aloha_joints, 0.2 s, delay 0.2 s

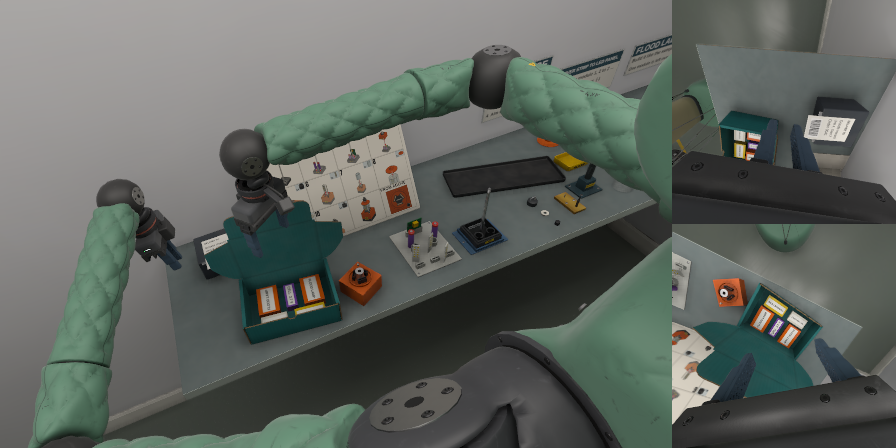R joints 88 3 -91 94 87 -89 55, 652 272 1191, 0 0 -100, -60 80 0, 83. L joints 43 53 -34 90 72 -101 -78, 801 494 1081, -3 -17 -98, 98 -18 0, 20. Torso joints 882. Base. Camera 22 327 1805, 68 -22 -70, -40 -91 -10
[0.743, 0.926, -0.600, 1.569, 1.265, -1.759, -1.368, 0.18, 1.538, 0.053, -1.582, 1.646, 1.525, -1.555, 0.954, 0.76, 0.882, 0.000, 0.000, 0.000]

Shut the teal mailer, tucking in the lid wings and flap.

[0.734, 0.913, -0.606, 1.597, 1.257, -1.756, -1.334, 0.18, 1.555, 0.021, -1.558, 1.428, 1.545, -1.576, 0.341, 0.75, 0.883, 0.000, 0.000, 0.000]
